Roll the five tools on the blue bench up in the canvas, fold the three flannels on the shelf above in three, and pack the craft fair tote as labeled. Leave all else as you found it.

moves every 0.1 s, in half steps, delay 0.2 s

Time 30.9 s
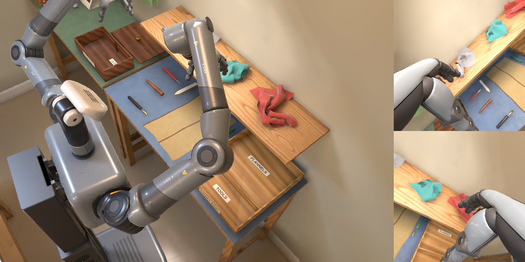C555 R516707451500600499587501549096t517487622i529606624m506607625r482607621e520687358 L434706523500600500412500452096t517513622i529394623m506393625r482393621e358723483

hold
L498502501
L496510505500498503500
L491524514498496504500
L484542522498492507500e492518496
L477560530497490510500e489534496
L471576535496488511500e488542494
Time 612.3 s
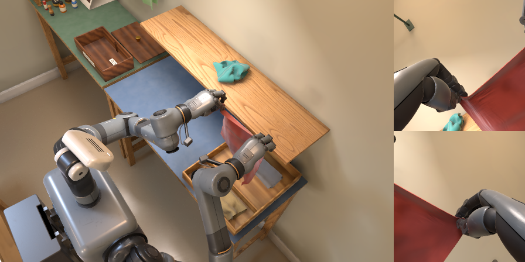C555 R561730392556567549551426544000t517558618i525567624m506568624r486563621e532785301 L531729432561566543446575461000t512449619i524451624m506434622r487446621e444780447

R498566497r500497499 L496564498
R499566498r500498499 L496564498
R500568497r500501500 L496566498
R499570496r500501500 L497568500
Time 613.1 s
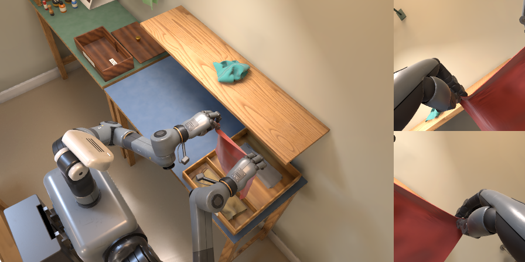C555 R560758391556567549551426544000t517558618i525567624m506568624r486563620e514798285 L530757431561567543445574462000t512449619i524451624m506434622r487446621e424792444

R503508500r500503501
hold
L500500503500500500500
Rr500500499
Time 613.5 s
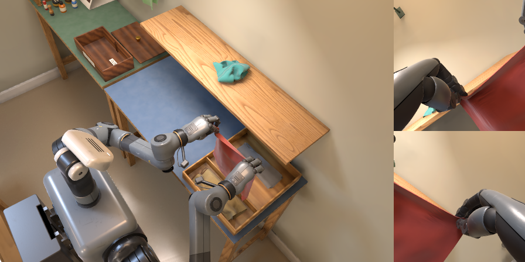C555 R560761391556567549551426544000t517558618i525567624m506568624r486562620e513799284 L530760431561567543445574462000t512449619i524451624m506434622r487446621e423793444

Rr500499499
Rr500498499
Rr500498500
Rr500498500
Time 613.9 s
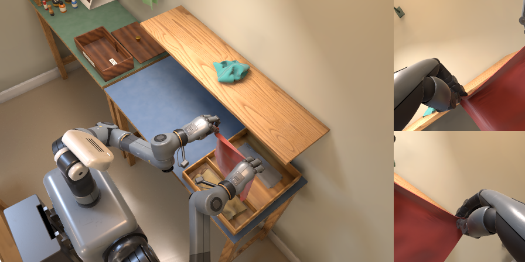C555 R560762391556567549551426544000t517558618i525567624m506568624r486564620e513799284 L530761431561567543445574462000t512449619i524451624m506434622r487446621e422793444

hold
Rr500502500
Rr500503501
Rr500502501
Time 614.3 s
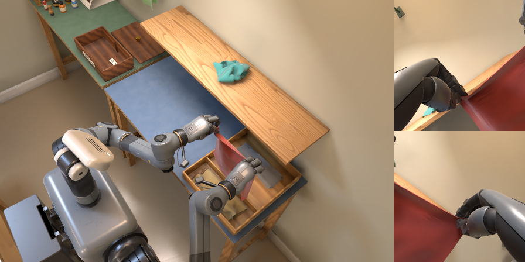C555 R560762391556567549551426544000t517558618i525567624m506568624r486562620e513799284 L530761431561567543445574462000t512449619i524451624m506434622r487446621e422793444

Rr500498500
Rr500498499
Rr500501500
hold
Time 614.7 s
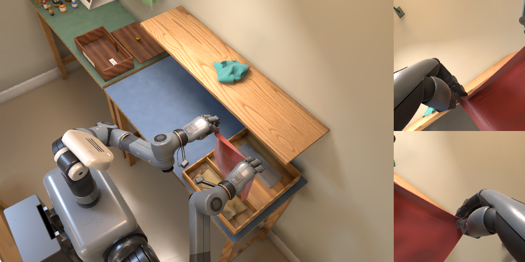C555 R560762391556567549551426544000t517558618i525567624m506568624r486564621e513799284 L530761431561567543445574462000t512449619i524451624m506434622r487446621e422793444

Rr500501500
Rr500498500
Rr500498499
hold
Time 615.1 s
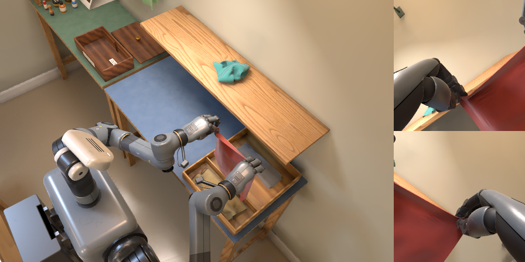C555 R560762391556567549551426544000t517558618i525567624m506568624r486564621e513799284 L530761431561567543445574462000t512449619i524451624m506434622r487446621e422793444

Rr500501500
Rr500501500
Rr500499500
R499506498500502500500 L497504500
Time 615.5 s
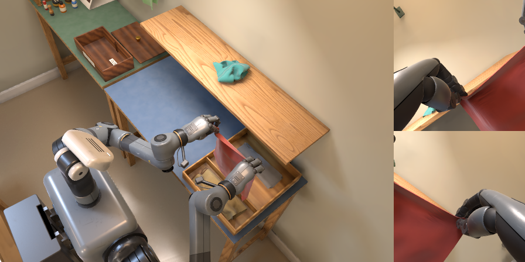C555 R560762391556567549551426544000t517558618i525567624m506568624r486563620e513799284 L530761431561567543445574462000t512449619i524451624m506434622r487446621e422793444

R496512495502504499500 L495510496
R494520495500506497500r500501501 L492518496502498499500
R491528494502506496500r500502501 L491526494502498496500
R495532496504506495500r500503501e472512486 L495532496504498495500
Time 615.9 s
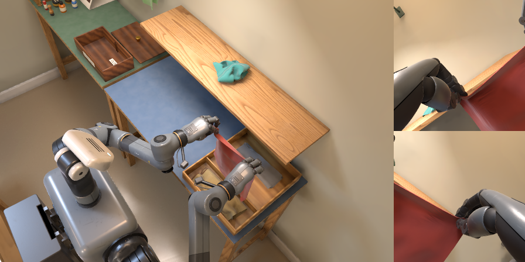C555 R559763391556567548551426543000t517558618i525567624m506568624r486562620e511800283 L529762431561567543445574462000t512449619i524451624m506434622r487446621e421793443

R500534500504504495500 L501532502504498495500
R510536507505502494500r500501500 L512534509505498494500
R521538514507502492500r500499499 L519536515507500492500
R530538523507500492500 L527538522507500492500e489496506
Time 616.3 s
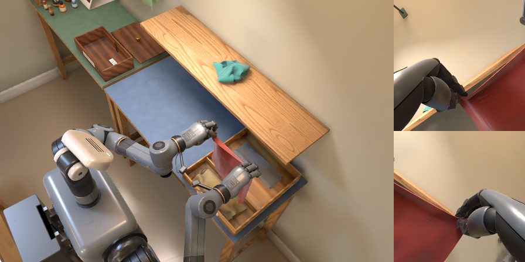C555 R558769390560564547550423540000t517558618i525567624m506568624r486564621e506802281 L528767430562564545448577462000t512449619i524451624m506434622r487446621e417795442

R536540528507500492500r500498499 L535538529506500491500e498494507
R540540533507500492500r500498500 L541538531506500491500
R541540531507500492500 L541538531507502492500
R541538531507500492500 L541536531505502494500
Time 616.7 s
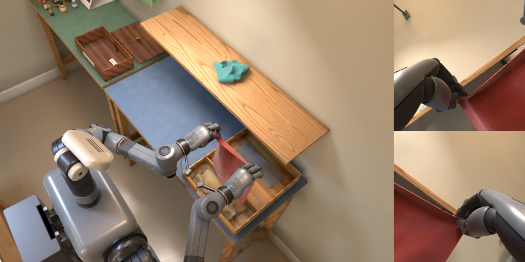C555 R564776394564559550546419536000t517558618i525567624m506568624r486563620e502805283 L534775434566558548453581465000t512449619i524451624m506434622r487446621e415795442

R540540533505498494500r500503501e497508532 L540536533505500494500
R540540533e504504532 L540538533
R539542531500500497500e505504534 L541540531
R539542531502500499500r500500499e507502535 L541540531
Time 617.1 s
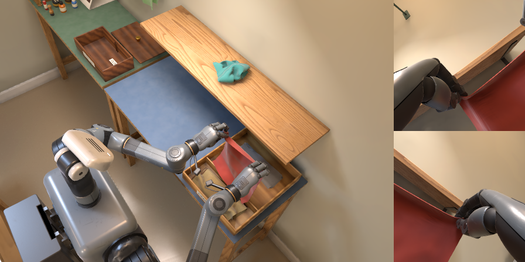C555 R574785402567553552542415532000t517558618i525567624m506569624r486563621e501807291 L543783442569552551458585469000t512449619i524451624m506434622r487446621e419795442

R539542531r500499499 L540540533
R539540531r500498499 L539536531
R537536529498500501500r500498500 L537534529
R533530527498500504500r500498500 L536528528498502501500e528490504
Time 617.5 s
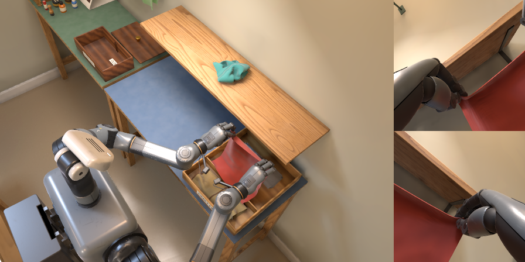C555 R582792408568552552541414532000t517558618i525567624m506568624r486564620e502807297 L551791448569552551458585469000t512449619i524451624m506434622r487446621e422794442

R532526526496498505500 L535524526498502504500e529488505
R532522526496498505500r500501500 L533518527496500505500e528490501
R531518524496500505500r500503501 L532516526496500505500e529492498
R529518525495500506500r500502501 L532516526495500506500e527490499
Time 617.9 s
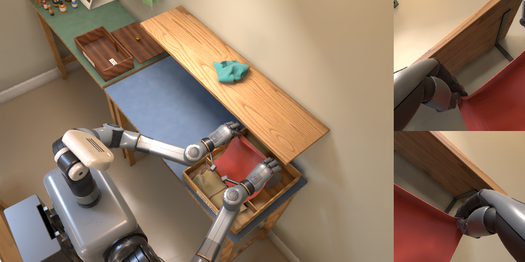C555 R589798414567554552543416533000t517558618i525567624m506568624r486562620e506806303 L559797454569553550457585469000t512449619i524451624m506434622r487446621e428793442

R528520524495500506500r500499500 L531518524495500506500
R527520522493500508500r500499500 L529520525494500509500
R526522521492500509500r500501500 L528520524493500510500
R525522519493500510500 L526520521493500510500
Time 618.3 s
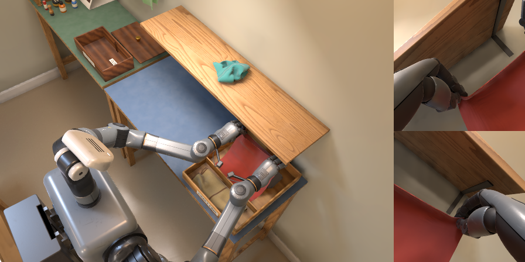C555 R596802419564558550546419536000t517558618i525567624m506568624r486564621e511803310 L565801459566557548454582466000t512449619i524451624m506434622r487446621e434791442

R523520517494500509500 L525520519494500509500
R523520517493500508500r500499500 L523520517494500509500
R522520516493500508500r500498499 L523518517494500509500
R519518515493500508500 L520520517493500508500
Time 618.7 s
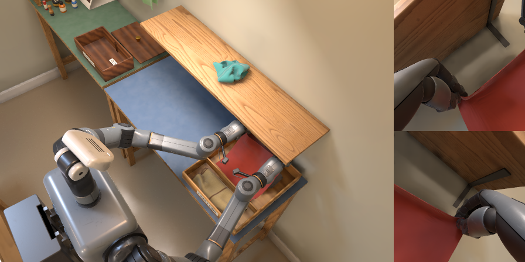C555 R601807423560565547551424540000t517558618i525567624m506569624r486564621e514800316 L571806464562565545448576462000t512449619i524451624m506434622r487446621e440790440

R519518515493500508500r500500499 L519518515493500508500
R518518514494500509500r500499500 L516518515494500509500
R518516514494500509500 L519516515496500508500
R517514512495500506500 L517516512495500506500
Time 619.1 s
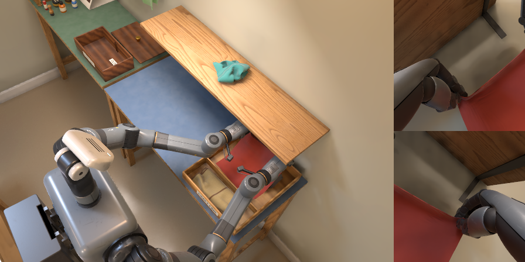C555 R606812427556570543555429544000t517558618i525567624m506569624r486563620e517796321 L576810467558570542443571458000t512449619i524451624m506434622r487446621e445788439

R514512509495500504500r500501500 L514512512496500505500
R508510507497500502500r500502501 L509508508498500504500
R504504505 L505504504
R501502502498502501500r500499500
